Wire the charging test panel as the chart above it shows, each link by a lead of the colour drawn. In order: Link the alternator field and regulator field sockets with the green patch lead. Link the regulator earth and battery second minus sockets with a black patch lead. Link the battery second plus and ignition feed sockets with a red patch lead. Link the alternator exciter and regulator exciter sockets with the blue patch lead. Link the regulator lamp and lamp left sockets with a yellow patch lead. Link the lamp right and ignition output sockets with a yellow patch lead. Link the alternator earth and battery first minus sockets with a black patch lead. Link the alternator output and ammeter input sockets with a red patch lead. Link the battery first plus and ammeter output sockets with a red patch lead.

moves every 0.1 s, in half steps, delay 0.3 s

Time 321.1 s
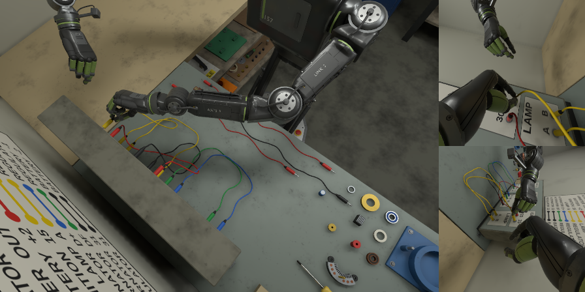C567 R385669387459576451576500435009t515529624i515564625m507544574r490540566l479539560e432637480 L411678354429559463569550447000t515459623i516445625m506457572r490460564l479461558e537661352

L495504478500500498500t500498500i500501500m500500497
L494504468m500500497r500499497l501499498
L492504464t500496499i500502500l501499498
L492506462498496500500m500500497r500499498l500499498
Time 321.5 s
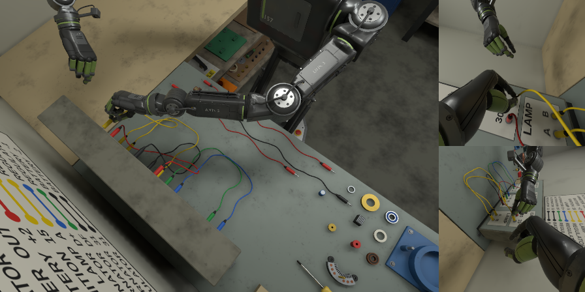C567 R385669387459576451576500435009t515529624i515564625m507544574r490540566l479539560e432637480 L410678353428559463568550447000t515460624i517447624m506456571r490460563l478461557e536658352

Lr500499498
L497508472t499497499i500499500r500500499
Lt498497499m500500501
Lt498498500i499498501m500500502r500500502l501501501
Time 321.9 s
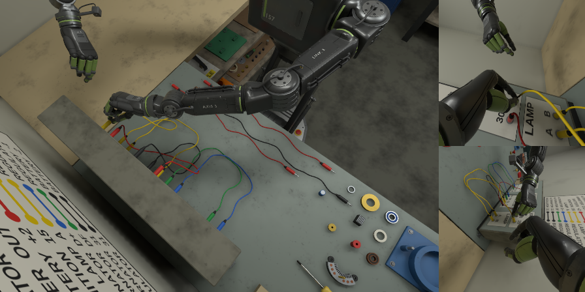C567 R385669388458576450576499435009t515529624i515564625m507544574r490540566l479539560e432637480 L409677352427559464567550446000t517460624i517448624m506456567r490459560l479459555e533647355

Lt498497499i499500500m500500503r500500502
Lt498494498i499502499m500500501r500500501
L497508474t499495499i500502500m500500499r500500499l500500499
L501504486t498499499i499499500m500501500r499500500l500500501
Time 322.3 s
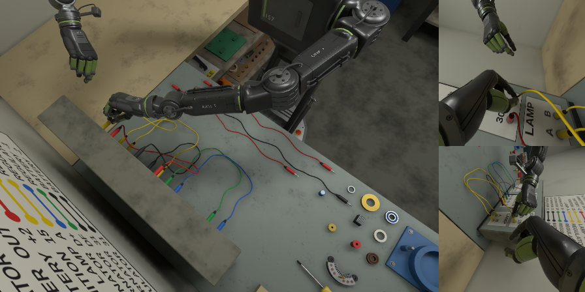C567 R385669388458576451576500435009t515529624i515564625m507544574r490540566l479539560e432637480 L409677352427559464567550446000t517460624i517448624m506456568r490459560l478460554e533646355

L506498498t498505500i499492501m500501503r500500502
R506506494 L511488511t498510500i498489501m500501504l500501504
R526512499 L523470523t498511501i498488502m500501503r500500502l500501504
R550520507502506500500 L542456536t499507501i499493501m500500502r500500502l500501502e527532479
